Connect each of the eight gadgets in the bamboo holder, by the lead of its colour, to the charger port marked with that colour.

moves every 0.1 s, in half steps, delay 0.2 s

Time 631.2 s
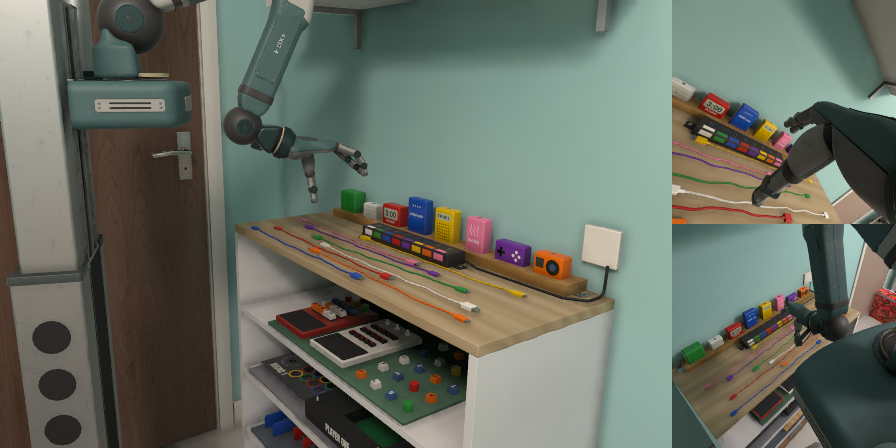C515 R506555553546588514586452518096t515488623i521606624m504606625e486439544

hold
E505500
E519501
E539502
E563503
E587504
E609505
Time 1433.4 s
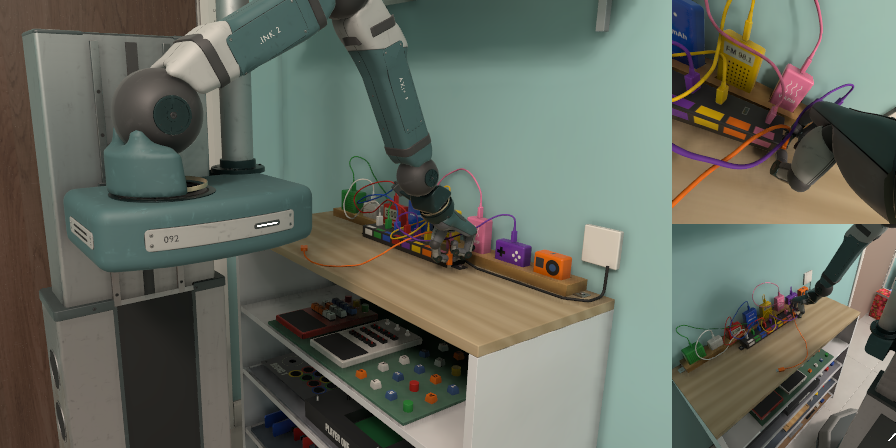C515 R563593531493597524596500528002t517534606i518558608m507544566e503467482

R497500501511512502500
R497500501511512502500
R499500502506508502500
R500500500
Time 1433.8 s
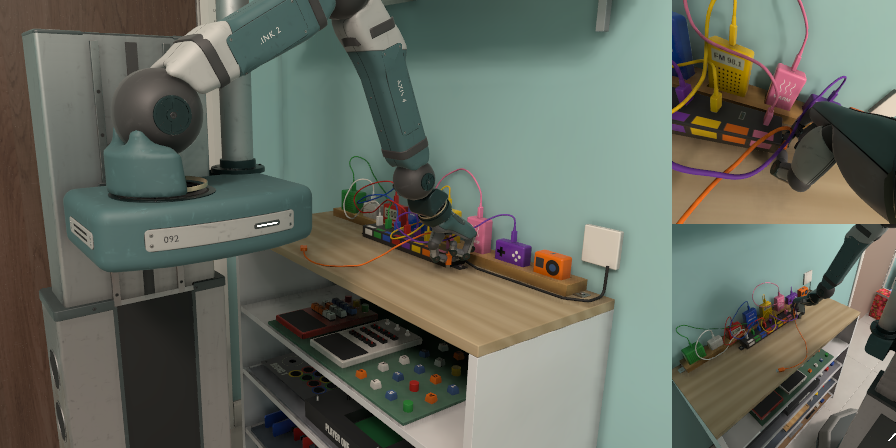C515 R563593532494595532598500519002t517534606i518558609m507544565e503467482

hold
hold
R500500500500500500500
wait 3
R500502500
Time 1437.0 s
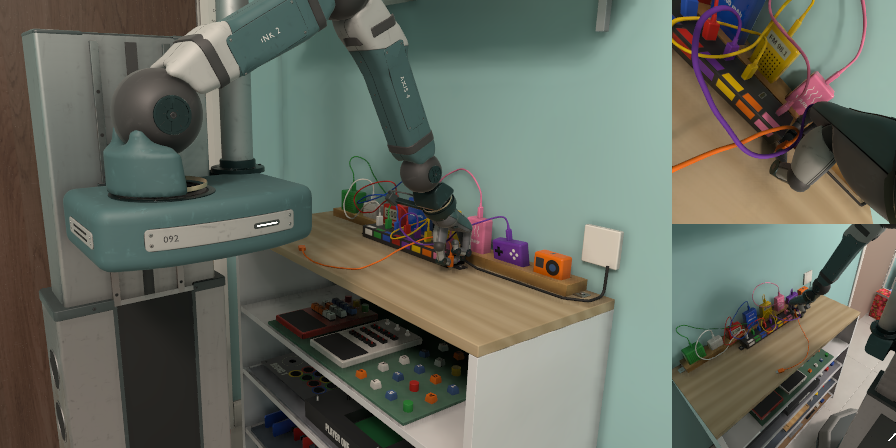C515 R564594529502600498580500560002t518534606i518558608m507544567e503467483

Ri500497499
hold
hold
R501500498t500504499i501496498
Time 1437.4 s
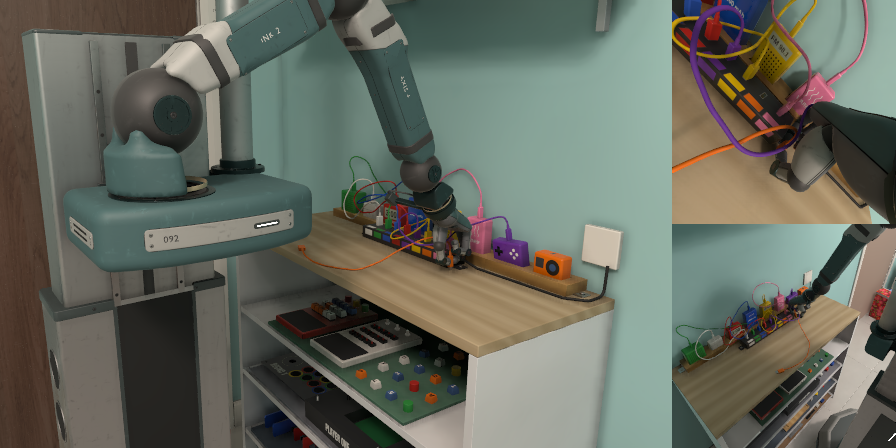C515 R564594529502600498580500561002t518534606i518557608m507544568e503467483

R499496497m500500498
R502494494502504501500i501495498m500500497
R503494488503508502500
R506496480507514504500
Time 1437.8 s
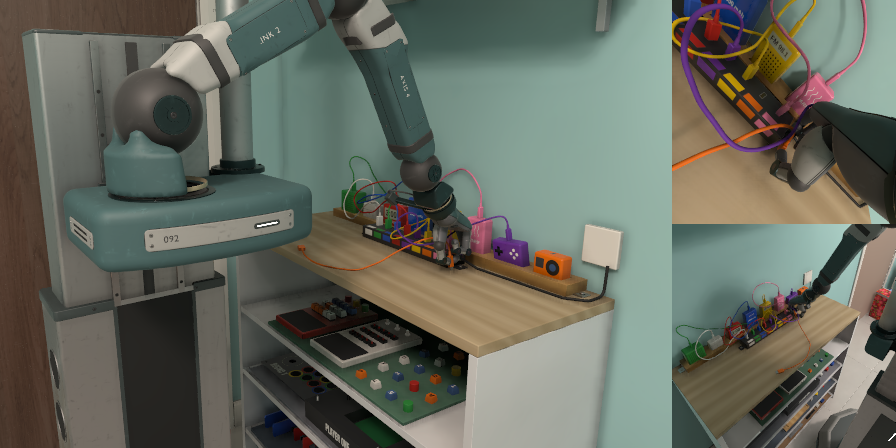C515 R564593529502600498580500560002t517534607i519557608m507544566e503467482

R507498474508520505500
R508500469510522506500
R509500468508522505500
R509500468509520504500t501505498m500501499
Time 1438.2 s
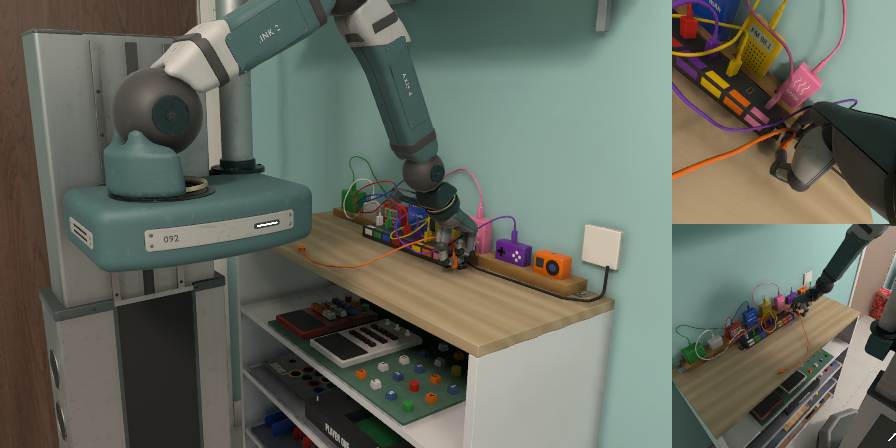C515 R565593524498600504587500549002t517534607i519557608m507544565e504466480

R509500468509522504500
R507500467509522504500
R508500465509522504500
R508500465509522504500
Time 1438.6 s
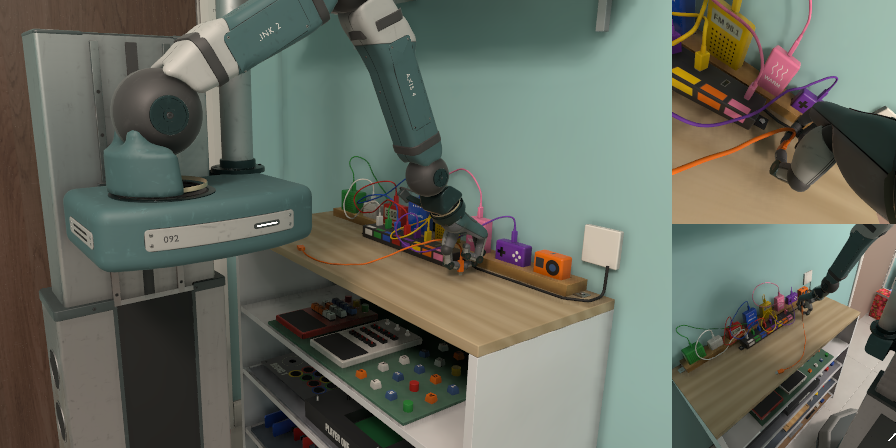C515 R567593518496599512594500534002t518534607i519557608m507545564e505465476

R508500469509520504500
R506500480506512502500
hold
hold
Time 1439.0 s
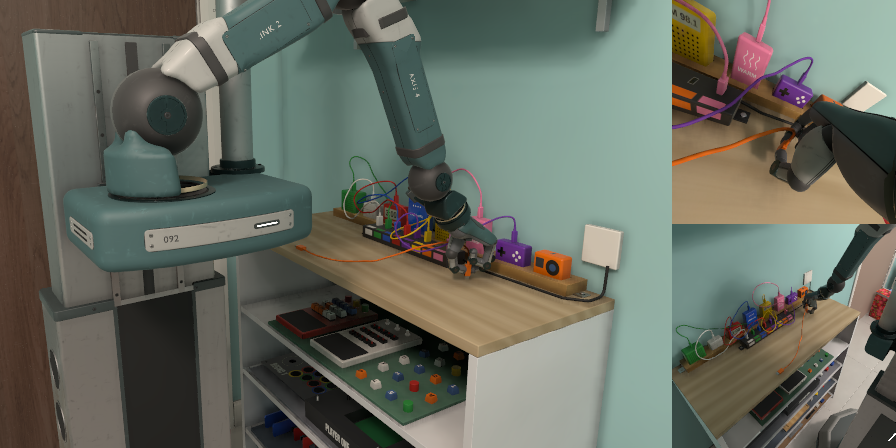C515 R568593512496598519598500521002t518534607i519557608m507545564e507464473

hold
hold
R513492484498500499500t500507497i501493496
R531484467494502498500t501509496i502492495
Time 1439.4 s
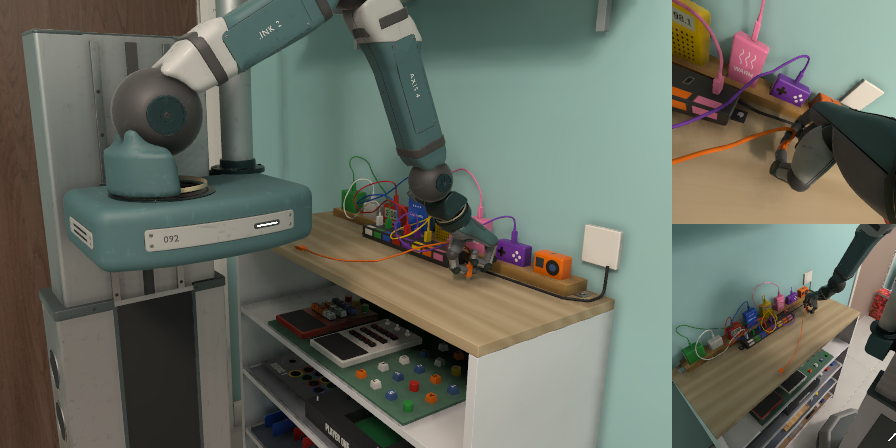C515 R569593512496598519598500521002t518534607i519557608m507545564e507464473

R543486452494504498500m500500499
R550494444494504498500
R554498442492504497500
R554498438491504499500
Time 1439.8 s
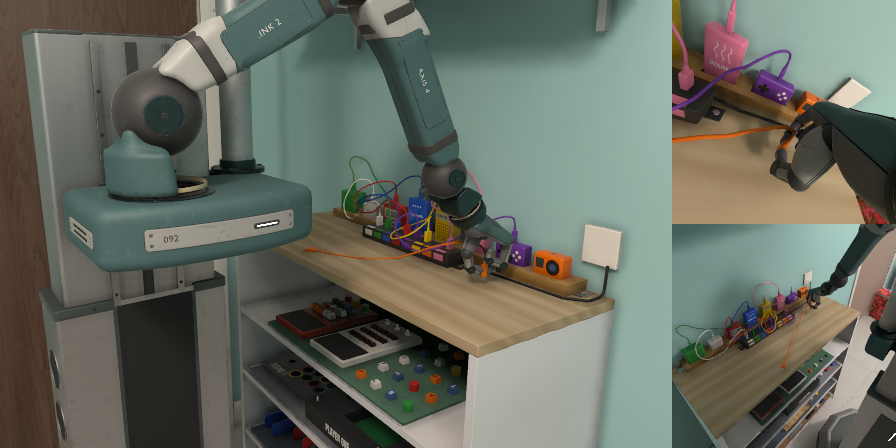C515 R577591503497599515598500519002t518534607i520557608m507545563e509464468

R554498438491504499500
R554498438492504497500i501491495
R554498438492504497500
R552500441494504498500i500492495
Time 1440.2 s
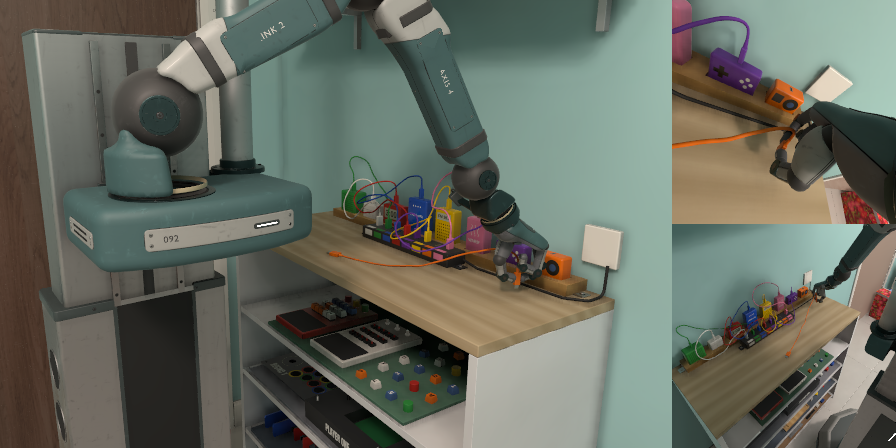C515 R589591490499600509599500516002t518534607i520557608m507545563e513467462

R538502453496506500500
R518502469500508500500
R493506493506510499500
R474508512510510499500
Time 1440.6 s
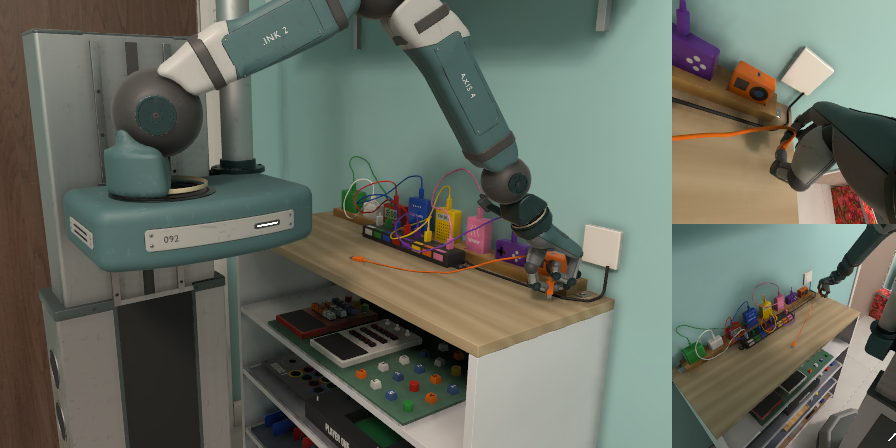C515 R597591480499600507599500512002t518534607i518557608m507545563e516469457

R463510521512510500500
R464508522511510502500
R479504515506506502500
hold
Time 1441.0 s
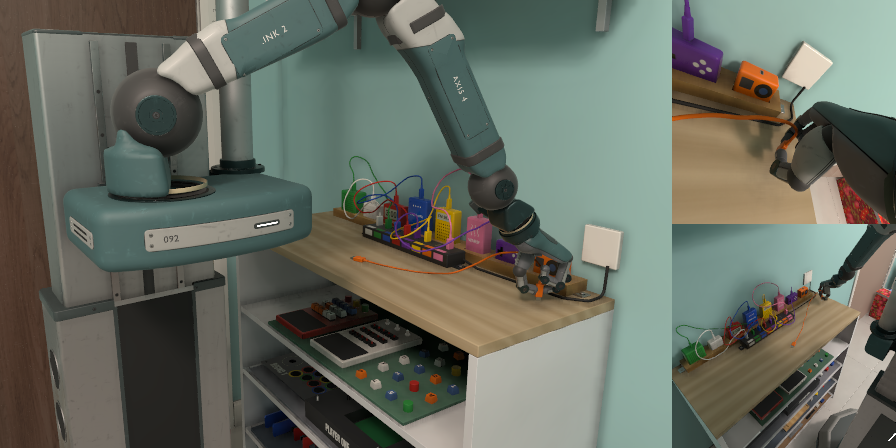C515 R590593484499599515600500505002t518534607i518557608m507545563e514468459

hold
R500500500500500500500
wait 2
R498502499t501507496i502493496
R498504499t500506497i501494497
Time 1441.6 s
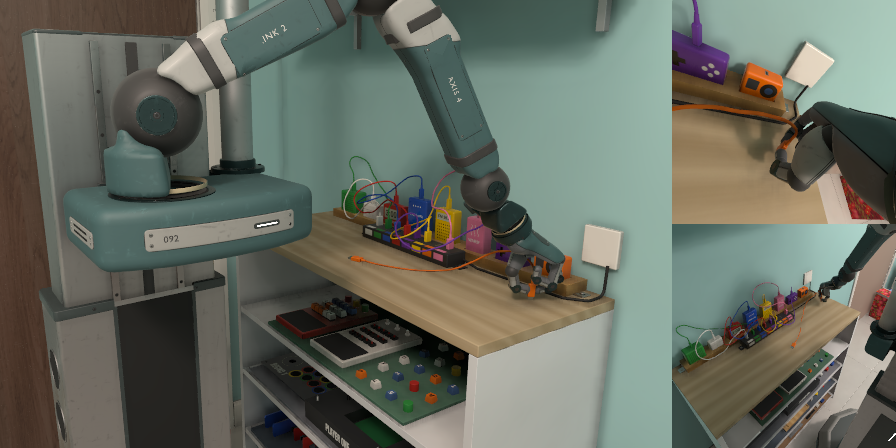C515 R589593485499599516600500504002t518534607i518557608m507545563e514468459

R500504500t501505498i501495498
R501504498t500504498
R499502497i500496498
R499502494m500500501
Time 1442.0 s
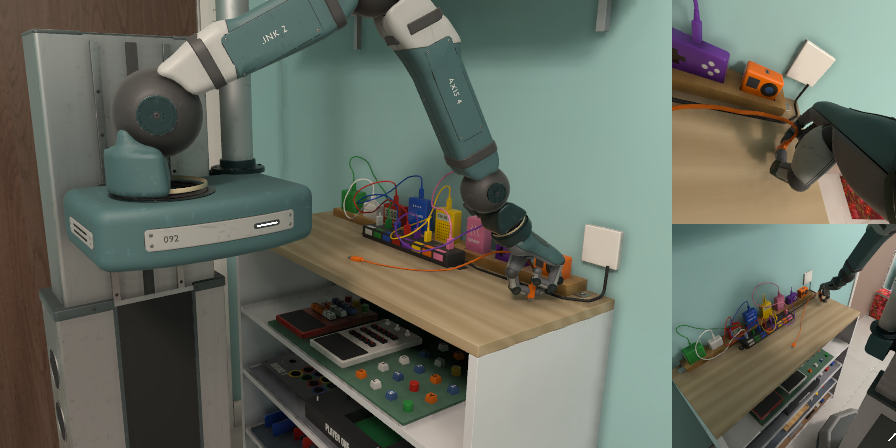C515 R589594484499599516600500504002t518534607i519557609m507545563e515469459

Rt500503499m500499502
R500500496
R500500496500500500500m500499502
R499502494m500500502
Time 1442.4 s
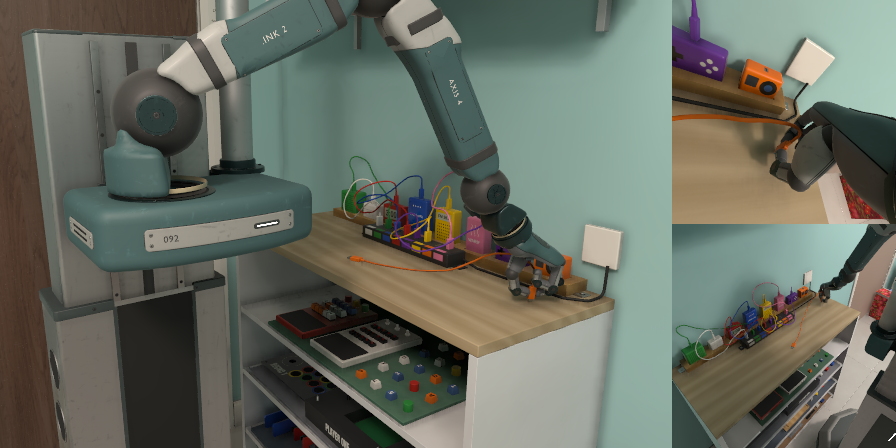C515 R589594484499599516600500504002t518534607i518557608m507544565e515468459

R499502494
R499502494500500500500
R500502496m500500501
R500500496i500497499
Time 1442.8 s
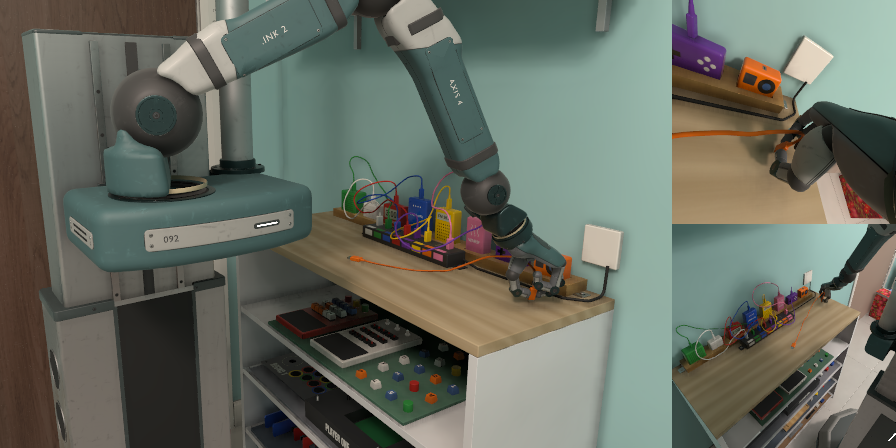C515 R589594483500599515600500504002t518534607i518557608m507544566e515469459

R500500496500500500500
hold
hold
hold
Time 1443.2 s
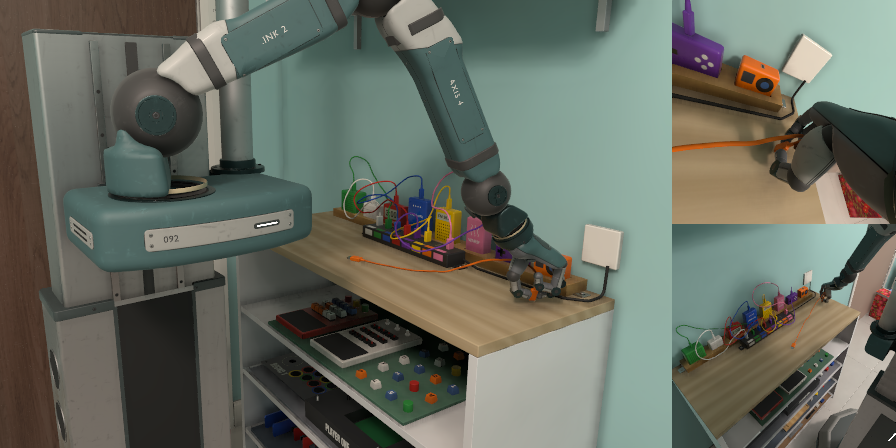C515 R589594482500599515600500503002t518534607i518557609m507544567e515469458

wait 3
R499502497
hold
R499502497
R499502497500500500500
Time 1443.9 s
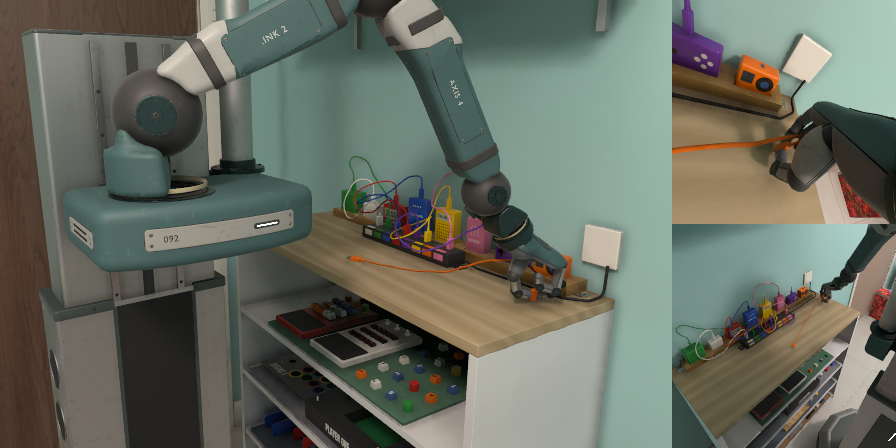C515 R589594482500599515600500503002t518534607i518557609m507544567e515469458

hold
Ri501496498
Rt500504498
Rt500505498m500500499
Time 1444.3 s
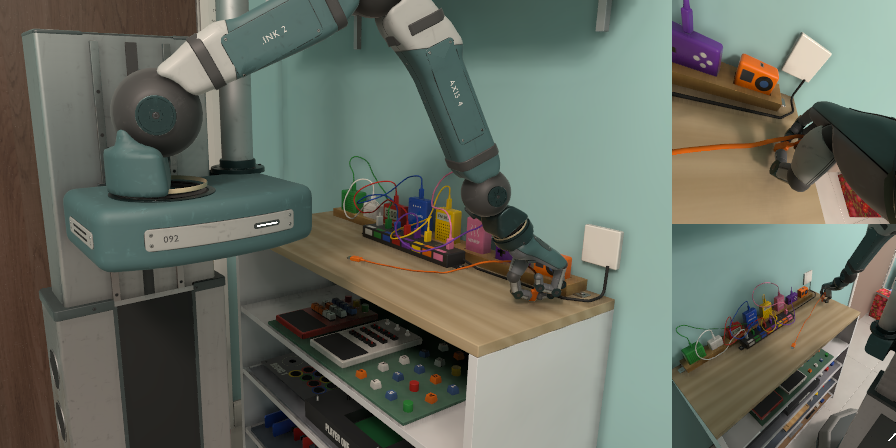C515 R589595481500599515600500503002t518534607i518557608m507544567e515469458

Ri501495497m500501498
Rt501506497m500500497
Rt500504498i500496498m500501498
Rm499500500
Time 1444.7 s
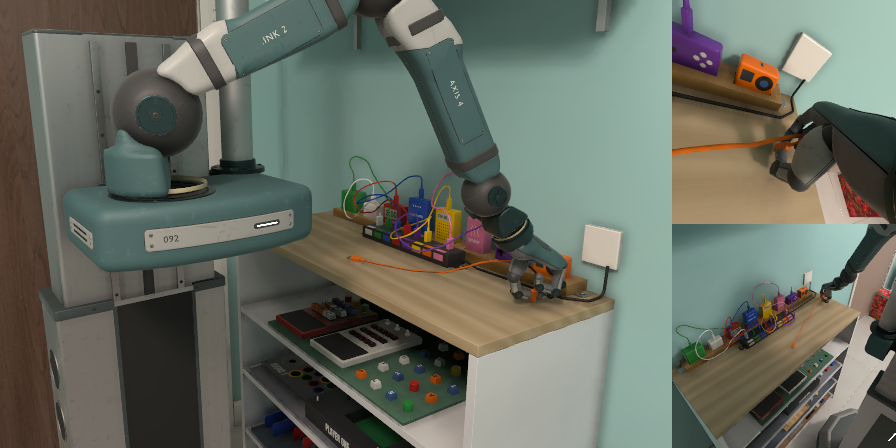C515 R589595481500599515600500503002t518534606i519557608m507545565e515469458

Rt500507497i501494497m500500501
Rt501510495i502491495
Rm500500499
R500498500m500500498
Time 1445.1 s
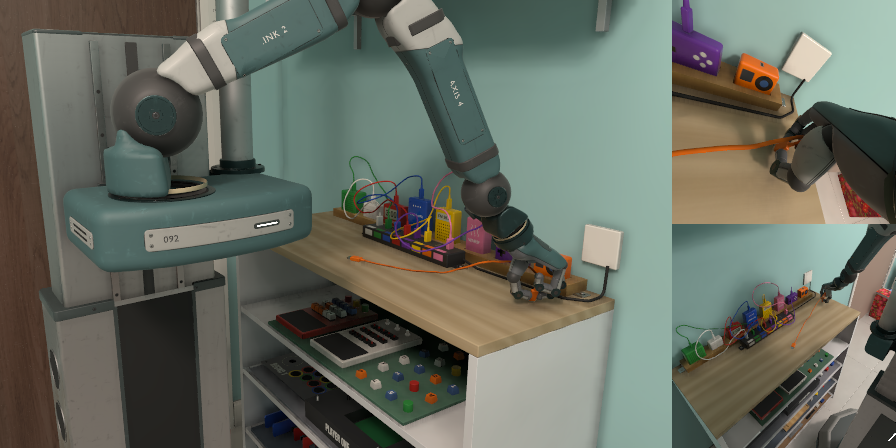C515 R589595481500599515600500503001t517534606i519557608m507544565e515469458

R500494500
R499488502
R498478503
R498468506499498497500
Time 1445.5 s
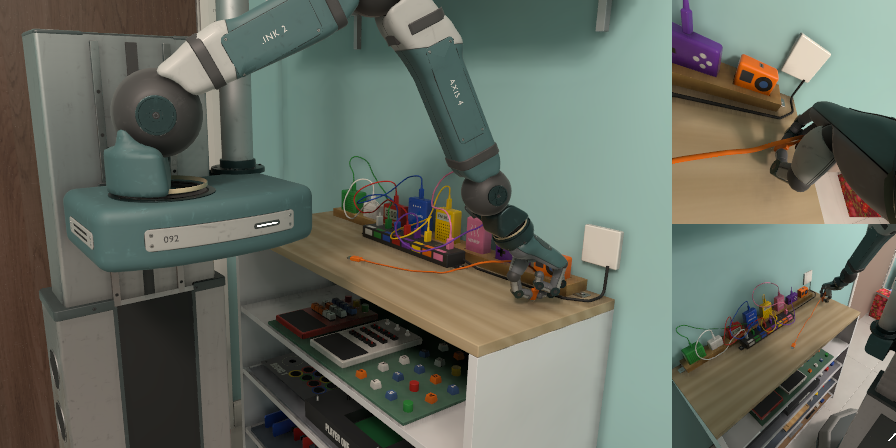C515 R589594482500599515600500503001t518534606i519557608m507545563e515468458

R499454516495488492500
R500444526491480485500
R504442534490476479500
R513444539488474478500
